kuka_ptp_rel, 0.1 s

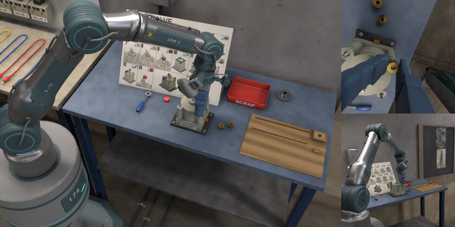R joints -38 34 84 -10 68 -140, 517 323 110, 1 -20 -98, 3 -98 20, 19. Torso joints 110. Base. Camera 730 -508 1055, -24 62 -75, 94 35 -1

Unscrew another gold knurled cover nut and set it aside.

PTP_REL {A1 -0.04, A2 0.19, A3 -0.29, A4 -0.08, A5 0.38, A6 0.16}
GRIP(28.9)
